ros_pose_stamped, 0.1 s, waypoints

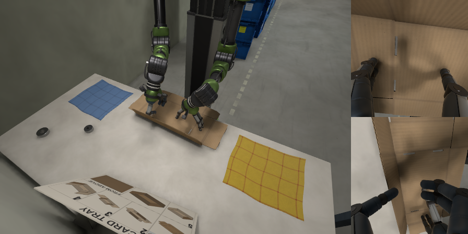R 524 70 95, -16 0 -99, -99 -3 16, 40, tips 0 -29 130, 12 28 130, -12 28 130. L 454 215 16, 1 0 -100, 6 -100 0, 126, tips 0 75 146, 12 -74 147, -12 -74 147. Base. Camera 947 469 693, -54 -37 -76, -55 83 -2
right_pose: {position: {x: 0.5243, y: 0.0698, z: 0.0946}, orientation: {x: 0.716, y: -0.693, z: -0.057, w: 0.058}}
right_gripper: {position: 0.0403}
right_thumb: {thumb_x: 0.0000, thumb_y: -0.0294, thumb_z: 0.1298}
right_index: {index_x: 0.0115, index_y: 0.0279, index_z: 0.1303}
right_middle: {middle_x: -0.0115, middle_y: 0.0281, middle_z: 0.1302}
left_pose: {position: {x: 0.4539, y: 0.2150, z: 0.0162}, orientation: {x: -1.000, y: -0.028, z: -0.003, w: 0.002}}
left_gripper: {position: 0.1261}
left_thumb: {thumb_x: 0.0000, thumb_y: 0.0748, thumb_z: 0.1457}
left_index: {index_x: 0.0115, index_y: -0.0738, index_z: 0.1468}
left_middle: {middle_x: -0.0115, middle_y: -0.0739, middle_z: 0.1469}
base: {forward: 0.0000, left: 0.0000, turn_left: 0.000}

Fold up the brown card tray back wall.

right_pose: {position: {x: 0.5150, y: 0.0690, z: 0.0966}, orientation: {x: 0.716, y: -0.694, z: -0.053, w: 0.056}}
right_gripper: {position: 0.0401}
right_thumb: {thumb_x: 0.0000, thumb_y: -0.0293, thumb_z: 0.1298}
right_index: {index_x: 0.0115, index_y: 0.0272, index_z: 0.1302}
right_middle: {middle_x: -0.0115, middle_y: 0.0280, middle_z: 0.1303}
left_pose: {position: {x: 0.4533, y: 0.2155, z: 0.0060}, orientation: {x: -1.000, y: -0.028, z: -0.001, w: 0.001}}
left_gripper: {position: 0.1171}
left_thumb: {thumb_x: 0.0000, thumb_y: 0.0670, thumb_z: 0.1479}
left_index: {index_x: 0.0115, index_y: -0.0706, index_z: 0.1480}
left_middle: {middle_x: -0.0115, middle_y: -0.0644, middle_z: 0.1501}
base: {forward: -0.0002, left: 0.0000, turn_left: 0.000}
